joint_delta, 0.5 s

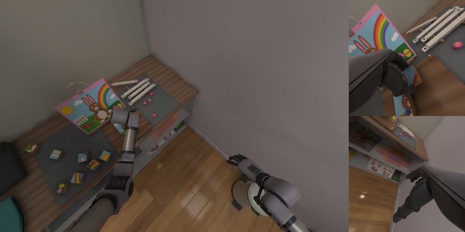R joints -50 51 133 29 -36 4, 260 -329 96, 0 0 -100, 86 52 0, 96, tips 15 -12 123, 26 105 124, 5 106 125, -16 106 122, -40 102 103. L joints 18 -1 76 -27 -68 48, 572 334 70, 0 0 -100, -73 -68 0, 46, tips 15 -16 124, 23 -76 126, 5 -76 125, -12 -43 56, -28 -39 51. Torso joints 600. Base. Head 1 64. Camera 221 1 832, 43 1 -90, 2 -100 0

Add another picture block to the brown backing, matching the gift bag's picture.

R500500500501500500500t500500500r500500500l500500500 L492509476515536510486t502483497i499509499m500509498r500500500l500500501 B500500500
